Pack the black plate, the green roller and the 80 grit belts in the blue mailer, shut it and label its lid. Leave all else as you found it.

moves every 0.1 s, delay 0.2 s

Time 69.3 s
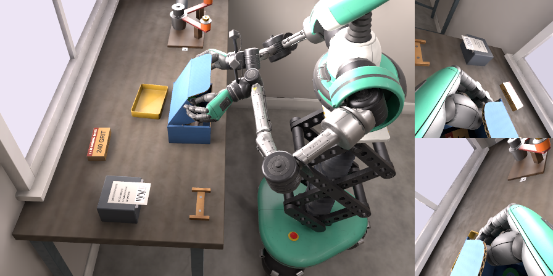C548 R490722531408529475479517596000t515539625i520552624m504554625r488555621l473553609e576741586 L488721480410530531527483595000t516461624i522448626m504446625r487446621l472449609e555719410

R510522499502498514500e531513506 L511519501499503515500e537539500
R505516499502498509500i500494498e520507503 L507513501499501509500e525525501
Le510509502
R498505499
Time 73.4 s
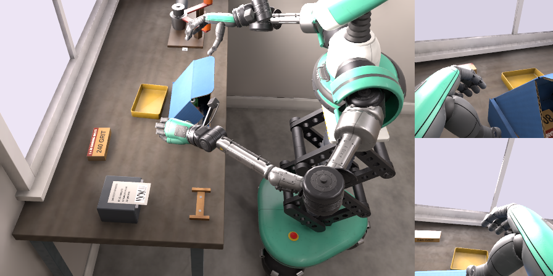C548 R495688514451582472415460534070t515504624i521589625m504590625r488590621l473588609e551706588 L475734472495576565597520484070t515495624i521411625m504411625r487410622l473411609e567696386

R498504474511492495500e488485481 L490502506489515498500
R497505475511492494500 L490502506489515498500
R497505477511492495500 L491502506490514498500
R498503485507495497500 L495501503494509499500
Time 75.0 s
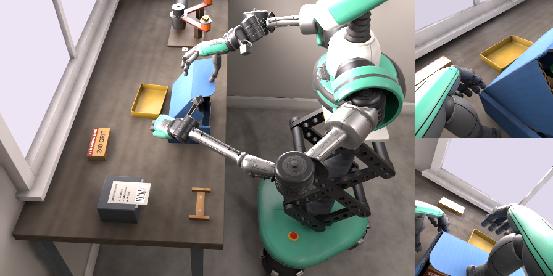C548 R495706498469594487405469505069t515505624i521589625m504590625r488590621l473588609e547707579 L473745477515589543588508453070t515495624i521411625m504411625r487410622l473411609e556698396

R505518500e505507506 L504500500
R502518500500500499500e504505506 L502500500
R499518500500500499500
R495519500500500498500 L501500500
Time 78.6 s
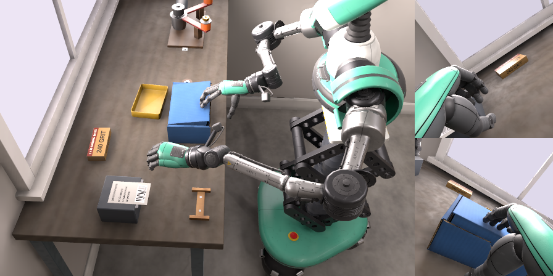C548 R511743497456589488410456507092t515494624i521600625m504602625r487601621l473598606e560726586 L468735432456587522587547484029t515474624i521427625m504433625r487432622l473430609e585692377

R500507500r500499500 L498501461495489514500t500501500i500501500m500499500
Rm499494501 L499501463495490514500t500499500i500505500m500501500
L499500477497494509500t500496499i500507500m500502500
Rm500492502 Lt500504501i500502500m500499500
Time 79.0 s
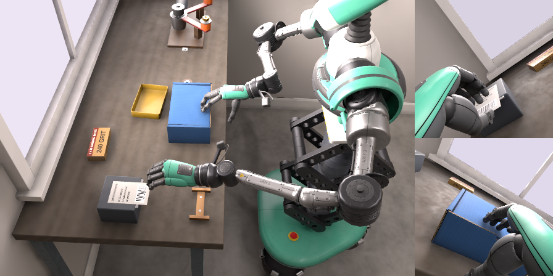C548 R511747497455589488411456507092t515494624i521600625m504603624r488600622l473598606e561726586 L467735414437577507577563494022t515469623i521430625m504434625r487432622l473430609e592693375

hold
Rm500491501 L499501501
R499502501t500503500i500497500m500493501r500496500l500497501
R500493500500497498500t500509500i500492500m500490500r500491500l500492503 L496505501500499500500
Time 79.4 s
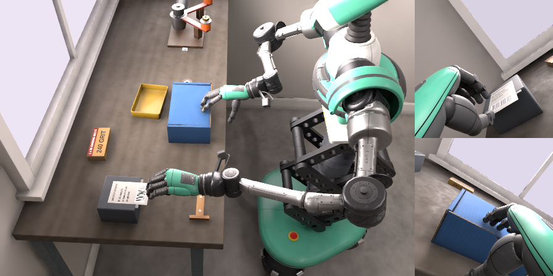C548 R511746497455588488411455507092t515494624i521600625m504602625r487600621l473598606e561726586 L466735411433574504574567495025t515473624i521433625m504433625r487432622l473430609e592694375

R501481501500493499500t500512500i500489500m500487500r500487500l500488503 L492510503
R501470505500490500500t500511500i500489500m500488500r500487500l499487501 L489515505
R501466512500488499500t500511500i500489500m500488500r500488500e502477527 L487516506500499500500
R500471525500486499500t500511500i500489500m500488500r500488500l499496498e514473542 L484513505
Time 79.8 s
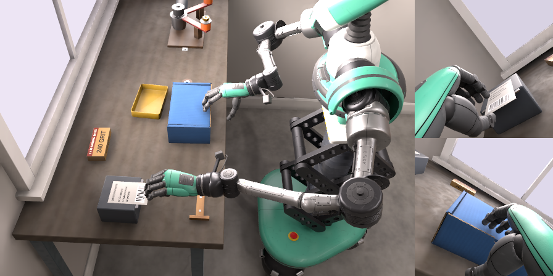C548 R511741497456589485410456500071t515504624i521590626m504591625r487589621l473585610e561723590 L464738411433574503574567496026t515473624i521433625m504433625r487432622l473430609e589697376

R498480533500487500500t500510500i500489500m500488500r500488500l500494499e526473549 L482507504
R499490524499492501500t500510500i500488500m500488500r500495500l500495500 L484503503
R500496509t500509500i500494500m500495500r500495500l500495500 L488500501
Rt500503500i500495500m500495500r500497500 L494500500
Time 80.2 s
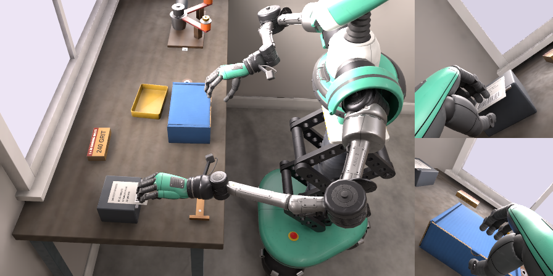C548 R511731508460589478411456484044t515517625i521576626m504576625r487574621l473576609e568713607 L457743413433574503574567497026t515473624i521433625m504433625r487432622l473430609e582702380

Rt500503500i500498500l500498500
Rt500503499i500496499 L500500500
Rt500502500i500500499
Ri500501500
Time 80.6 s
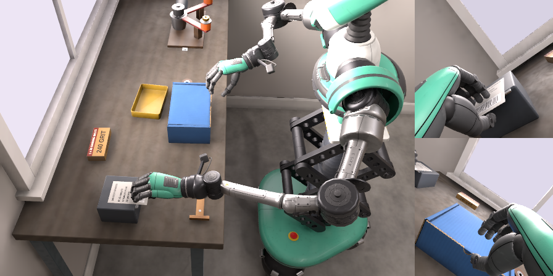C548 R511730508460589477412456483031t515523625i521569626m504570625r487570621l473572609e569713607 L454743413433574503574567497026t515473624i521433625m504433625r487432622l473430609e581703380

hold
Lt500495500i500504500m500504500r500506500l500505500
L501499500
L502498500t500495500m500504500r500506500l500505500
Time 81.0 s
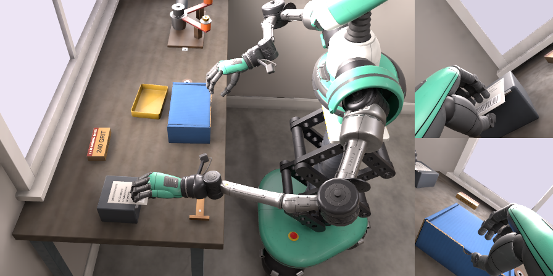C548 R511730508460589477412456483030t515524625i521570625m504569625r487570621l473572609e569713607 L454743413433574503574567497024t515472624i521433625m504433625r487433622l473431609e581703380

L502497500t500496500i500504500m500505500r500506500l500505500
L502497500t500496500r500506500l500505500
Lt500496500i500504500m500505500r500506500l500505500
L501499499t500496500i500504500m500505500r500506500l500505500
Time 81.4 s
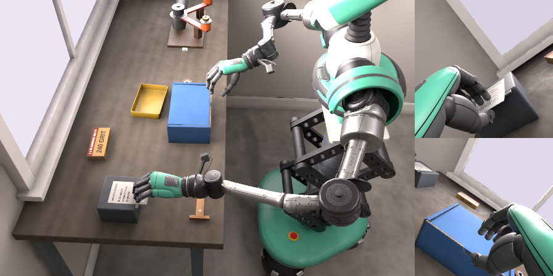C548 R511730508460589477412456483030t515524625i521570625m504569625r487570621l473572609e569713607 L455742413433574503574567497012t515466624i521439625m504439625r487442622l473438609e582703380

L502498499t500496500i500504500m500505500r500505500l500505500
Lt500495500i500504500m500501500r500502499l500505500
L502499500t500495500i500504501m500499500l500505500
Lt500494499i500505500l500503500
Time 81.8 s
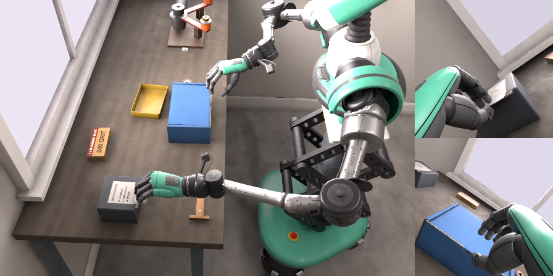C548 R511730508460589477412456483030t515524625i521570625m504569625r487570621l473572609e569713607 L455741413433574503574567497005t515463625i521443625m504443626r487446623l472444609e582702380

L501499500t500496499i500502499m500503499r501502499
Lt500493497i500504497m500504499
Lt501490495i500507496m500505498r501503499
Lt501491496
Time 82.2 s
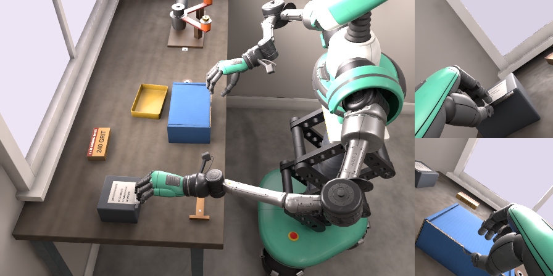C548 R511730508460589477412456483030t515524625i521570625m504569625r487570621l473572609e569713607 L456741413433574503574567497001t516459624i521443626m504443626r487445622l472447609e583702379

Lm500505498
Li499506498r500503499
R496498501501498500500 L501498500
R488497503502494500500 L500494500
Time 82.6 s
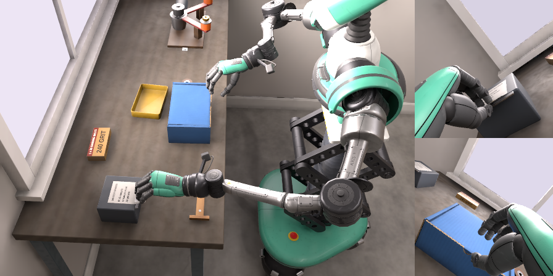C548 R511730508460589477412456483030t515524625i521570625m504569625r487570621l473572609e569713607 L456741413433574503574567497000t516458623i521444625m504444625r487446622l472447609e582702380

R478495506503489501500 L499488500r501503499
R469493508503485502500 L497481500
R464491510503483502500 L494475500
R462491510503483501500 L492468501e495485499
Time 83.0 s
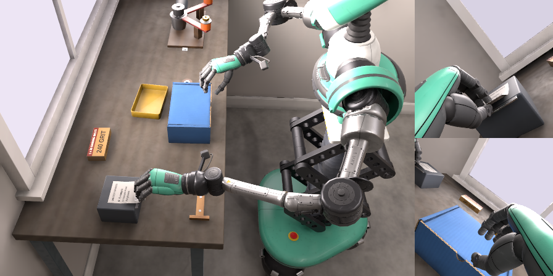C548 R502729510463589475416456468030t515524625i521570625m504569625r487570621l473572609e570708610 L455736413433574503574567497000t516457623i521446624m504446625r488449621l472447609e582700379

R461491510504483502500 L493462502500500501500
R462491510504482502500 L496458503500500503500
R463490510503482502500e487477495 L502463511500500504500
R462490510503483502500 L509473523500500505500
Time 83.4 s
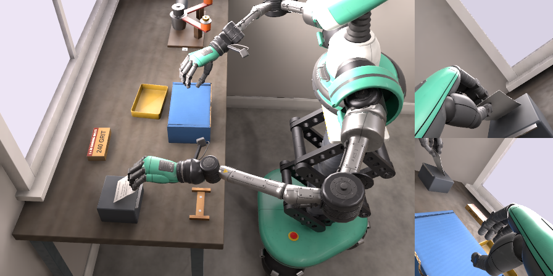C548 R485726515469591471428458445030t515524625i521570625m504569625r487570621l473572609e567700611 L452720414431573503573569497000t516457623i521445625m504446625r488449621l472447609e581694379

R470492508502487502500 L515484534501500505500
R486496504500493501500 L519493541501500504500t500494498
L521496546500500504500
R501499500 L523497548500500505500
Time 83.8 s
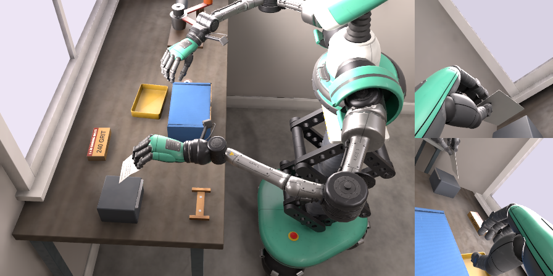C548 R473723518473591468440458432030t515524625i521570625m504569625r487570621l473572609e562695607 L458712427427568503568573497000t516457623i521445625m504446625r488449621l472447609e581694379

L523497548500500505500e489507506
L522498547500500504500e485508509
L521499547500500504500e482512512
L520500547500500504500e479516516
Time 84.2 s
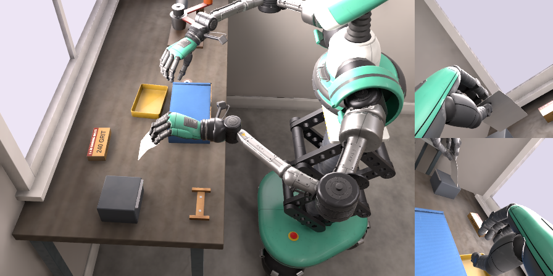C548 R474723518472591468440458432030t515524625i521570625m504569625r487570621l473572609e562695607 L467711448422563503563578498000t516457623i521446625m504446625r488449621l472447609e577698381

L520501548500500504500e477518519
L520501549501500505500e475519523
L520501549501500505500e474520528
L519502549500500504500e474521532
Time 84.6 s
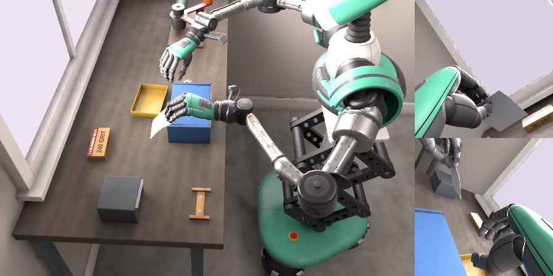C548 R473723518472591468440458432030t515524625i521570625m504569625r487570621l473572609e562695607 L476711469418557503557582498000t516457623i521446625m504446625r488449621l472447609e567706389

L519503549500500504500e475521536
L518503549500500504500e477520539
L518503549500500504500e479518542
L519503549500500505500t499495499i500506498m501503499e482517544
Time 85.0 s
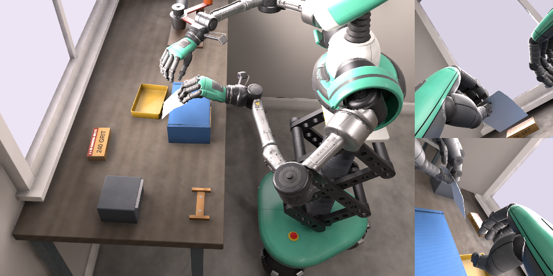C548 R473723518472591468440458432030t515524625i521570625m504569625r487570621l473572609e562695607 L484712491415552503552585499000t516457623i521446625m504446625r488449621l472447609e556715405

L515502537500500504500e487512535
L507501517
hold
L500499499t500493498l500501500
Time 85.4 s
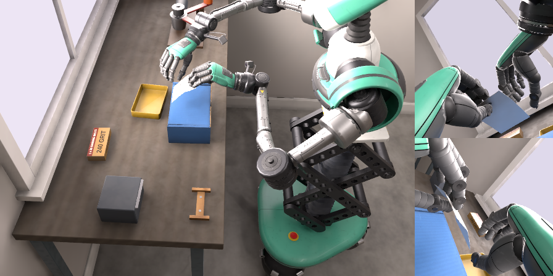C548 R473723518472591468440458432030t515524625i521570625m504569625r487570621l473572609e562696607 L490713506412548502548588499000t515458624i521446625m504446625r488449621l472447609e550720419

hold
R500501497 L500503501499500500500
R500503490 L500511502498499500500
R501505485 L500518502497499501500
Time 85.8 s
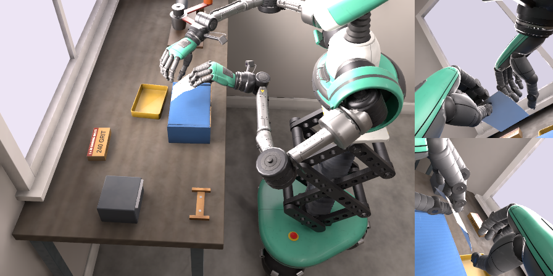C548 R473723517472591468440458432030t515524625i521570625m504569625r487570621l473572609e562696607 L490714506412548502548588498000t515457624i521446625m504446625r488449621l472448609e550720419

R501506483 L501522501497499501500
R501505484e494498493 L503522501
R501504485 L506518501
R501504487 L508515500i499507498m500504498
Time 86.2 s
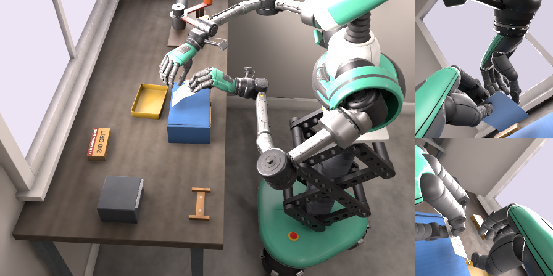C548 R474726510473591468440458432030t515524625i521570625m504569625r487570621l473572609e559696604 L490722507412547499547588496000t515457624i521446625m504446625r488449621l472448609e552723420

R502507488 L510515499
R501507489 L509514499e502504500
R503510489 L508515500
R504513492 L506514500
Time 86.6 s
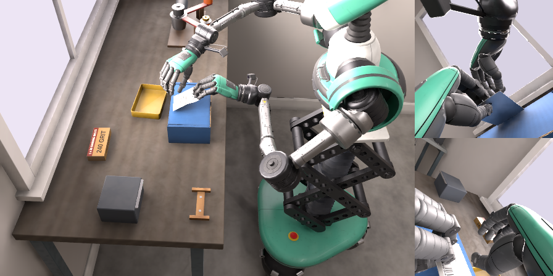C548 R474728505472591468440458432030t515524625i521570625m504569625r487570621l473572609e557697601 L494729506412547499547588496000t515458624i521446625m504446625r488449621l472448609e554726420

R506514497 L505513500
R505513499 L504509500
R502511500
R501510500500501500500 L501501500
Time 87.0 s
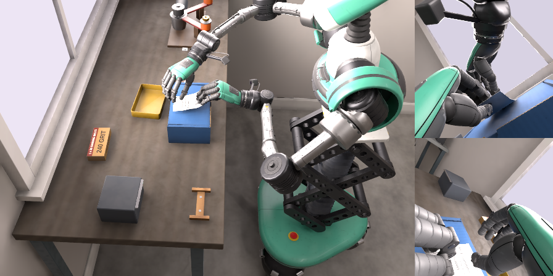C548 R476734503472591468441458432030t515524625i521570625m504569625r487570621l473572609e557700601 L496734507412547499547588496000t515458624i521446625m504446625r488449621l472448609e555728420

R500510500
R500507500
R500504500
hold
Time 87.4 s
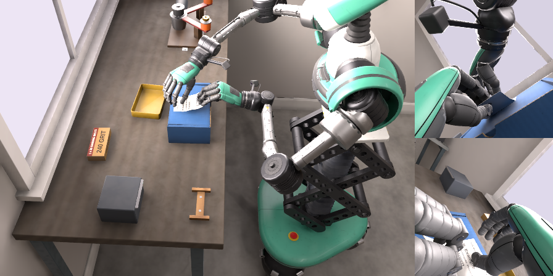C548 R477738503472591468440458432029t515525624i521570625m504569625r487570621l473572609e557702600 L497734507412547499547588496000t515458624i521446625m504446625r488449621l472448609e555728420

Rt500498500
hold
Rt500497500 Lt500496499i500504499m500502500
Lt499500500i500501500m500501500
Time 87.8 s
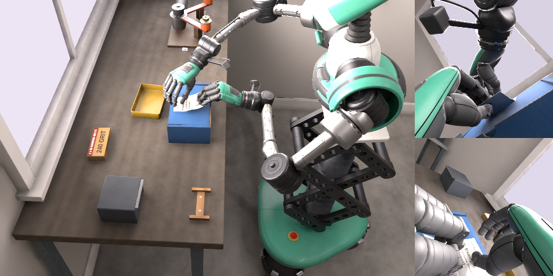C548 R477738503472591468440458432028t515526624i521570625m504569625r487570621l473572609e557702600 L497734507412547499547588496000t515458624i521446625m504446625r488449621l472448609e555728420

Lt500501500i500499500m500499500r500499500l500499500
Rt499496501 Lt500502500i500498500m500498500r500498500l500498500
Lt500502500i500497500m500497500r500497500l500497500
Lt500503500i500497500m500496500r500496500l500496500
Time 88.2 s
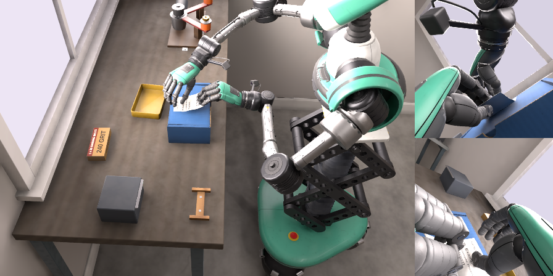C548 R477738503472591468440458432028t515526624i521570625m504569625r487570621l473572609e557702600 L497734507412547499547588496000t515459624i521445625m504445625r488448621l473447609e555728420

Rt499496501 Lt500510500i500492500m500492500r500492500l500491500
Rt499495501 Lt500512500i500494500m500494500r500491501l500493500
Lt500511499m500496500l500494500
Lt499507499r499496500l500495500
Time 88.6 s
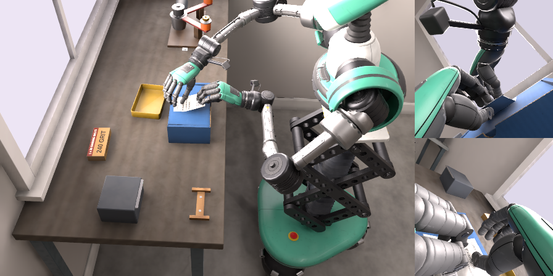C548 R477738503472591468440458432029t515525624i521570625m504569625r487570621l473572609e557702600 L497734507412547499547588496015t516468625i521438625m504438625r488440621l473439609e555728420

Li500499500
Rt499495501 Lt499501500
L502499500t499500500
Lt499499500
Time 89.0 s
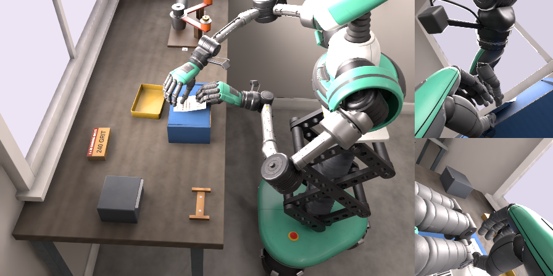C548 R477738503472591468440458432029t515525624i521570625m504569625r487570621l473572609e557702600 L496734507412547499547588496022t516474624i521437625m504437625r487436621l473434609e555728420

Rt499494501 L502499500t499498500
Lt499497500
L503499500
L504499500t499497500
L505499500
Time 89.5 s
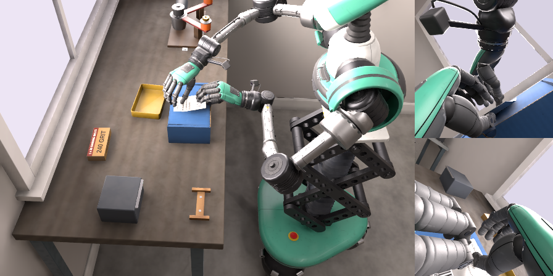C548 R477737503472591468440458432029t515525624i521570625m504569625r487570621l473572609e557702600 L497734507412547499547588496020t515472624i521437625m504437625r487436621l473434609e555728420

L506499500t499498500
L505499499
Rt500494501 Lt501500500
hold
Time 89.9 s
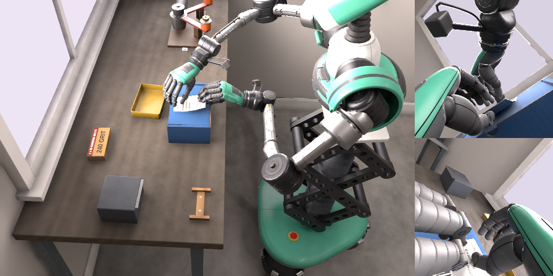C548 R477738503472591468440458432029t515525624i521570625m504569625r487570621l473572609e557702600 L499734506412547499547588496017t514469624i521437625m504437625r487436621l473434609e556729420

Rt500493501
hold
hold
hold
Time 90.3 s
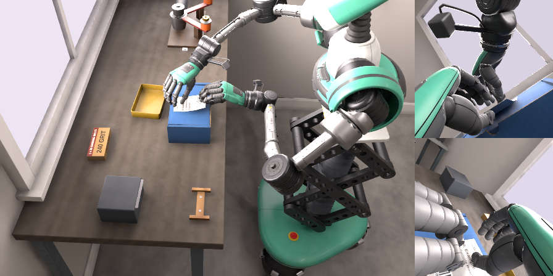C548 R477737503472591468440458432029t515525624i521570625m504569625r487570621l473572609e557702600 L499734506412547499547588496017t515469624i521437625m504437625r487436621l473434609e556729420

L499500501
hold
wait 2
R492503501 L506497492
R486503501 L512494483500500499500e504494483
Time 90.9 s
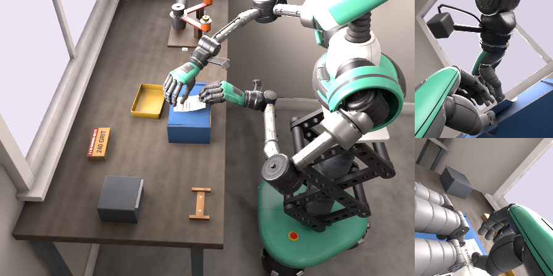C548 R477737503472591468440458432029t515525624i521570625m504569625r487570621l473572609e557702600 L499734507412547499547588496017t515469624i521437625m504437625r487436621l473434609e556729420

R496504500t498494501 L508491472501500495500e507488472
R510505500t497495501 L499488463503500490500e511482463
R517505500t497495501 L491486458505501487500e515476458
R520504500t499493501 L488485458506501485500e518471457
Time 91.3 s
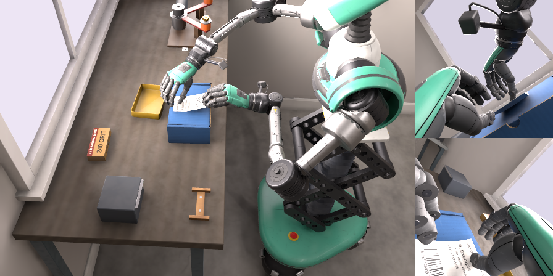C548 R476738503472591468440458432029t514525625i521570625m504569625r487570621l473572609e557701600 L502730495416553501553584498018t515470624i521437625m504437625r487436621l473434609e559724408

R520504500 L486484458506501484500e520468459
R520504500t502492501 L485484458505501485500e523465462
R520505500 L485486457505501485500e526464465
R520504499t503492501 L486485457506501484500
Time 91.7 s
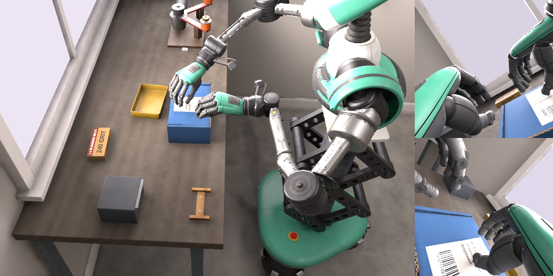C548 R484738503472590468440457432029t512525625i521570625m504569625r487570621l473572609e560703604 L496725477430571507571570503018t515470624i521437625m504437625r487436621l473434609e568710390

R520504500t503492501 L486486457506501484500
R520504500t504492501 L486486460505501486500
R520505500 L492491475503500491500
R519504499t503492501 L498496492
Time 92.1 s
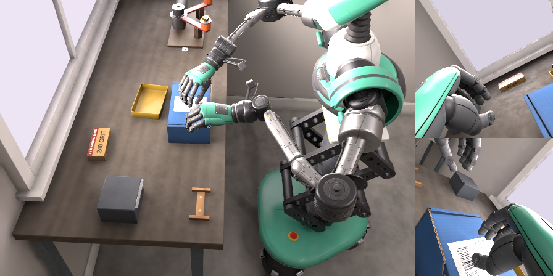C548 R492738503472590468440457432029t514525625i521570625m504569625r487570621l473572609e564704607 L491719459448584515585552507018t515470624i521437625m504437625r487436621l473434609e581696379

R512504500
L500501501500500500500
L500501500
R501503500501500500500
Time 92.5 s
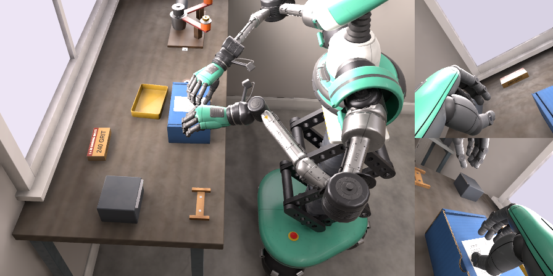C548 R497738502472590468440457432029t515525624i521570625m504569625r487570621l473572609e566705609 L491718457450585516587549507018t515470624i521437625m504437625r487436621l473434609e582694378

Rt502491501
hold
R501502500t502488500i500502500m500503500r500503500l500503500 Lt500503500i500497500m500496500r500497500l500497500
R502492500t502481500i500508500m500509500r500508500l500509500e499493501 Lt500509500i500491500m500491500r500491500l500491500
R503481501t501474499i500513500m500514500r500512500l500512500e499488503 Lt500514500i500486500m500487500r501489501l500488500
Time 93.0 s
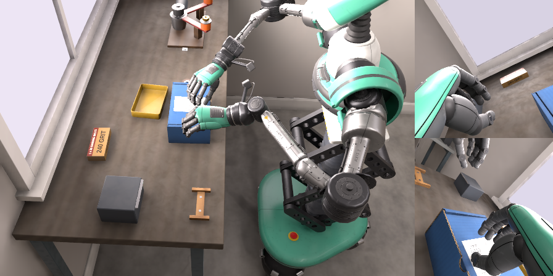C548 R497738502472591469440458432030t516524624i521570625m504569625r487570621l473572609e566705609 L491718457450585516587549507018t515470624i521437625m504437625r487436621l473434609e582694378

R503471510500502500500t499480499i500516500m500516500r500516500l500513500e504486508 Lt500517500i500484500m500486500r501488501l500485500
R504470520500505500500t498490499i500517500m500517500r500516500l500513498e511486514 Lt500518500i500483500m500484500r500486501l500485500
R504476532500509500500t498498500r500512500l500509498e519487518 Lt500518500i500483500m500482500r500485501l500486498
R503482541500512500500e527488522 Lr500485499l500491498
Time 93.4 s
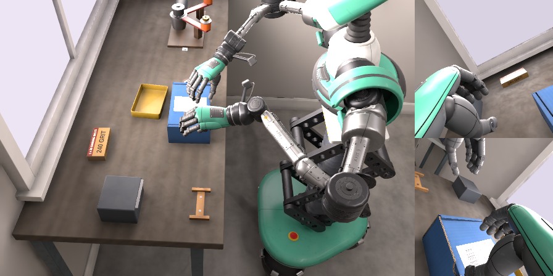C548 R498729505471591469439458433072t517499624i521585626m504586625r487586622l472587609e568700612 L490718457450585516587549507050t515486624i521420625m504422625r488423622l473418610e582694378

R502486546500513500500t500501501 Lr500490499l500494498
R502486546500512500500l500502499 L500500500
R502487546500512500500t500501500
R502487546500513499500l500501500
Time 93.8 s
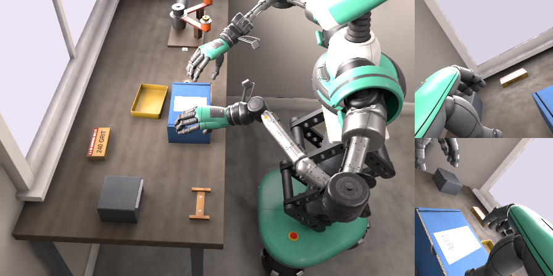C548 R499721524466590475428457445081t515498624i521594626m504594625r487594622l473594607e581694621 L491718457450585516587549507079t515500624i521406626m504406625r488406622l472406607e582694378

R502486545500513499500l500501500
R501487542500512500500
R501492526500507500500
hold
